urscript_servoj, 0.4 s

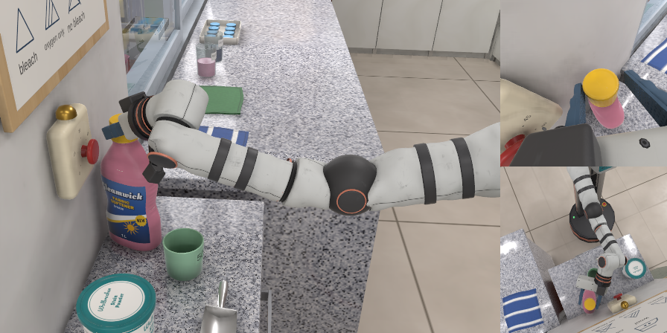R joints 66 3 42 -35 -58 41, 710 -351 254, 68 -54 -49, -62 -79 0, 64. Torso joints 838. Camera 447 463 684, 2 -86 -51, -100 -4 3
servoj([1.1492, 0.0543, 0.7251, -0.6154, -1.0151, 0.7129])
rq_move(86)
set_torso([0.838])

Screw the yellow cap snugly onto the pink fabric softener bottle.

servoj([0.9828, 0.2070, 1.1446, 0.0191, -1.0951, 0.1149])
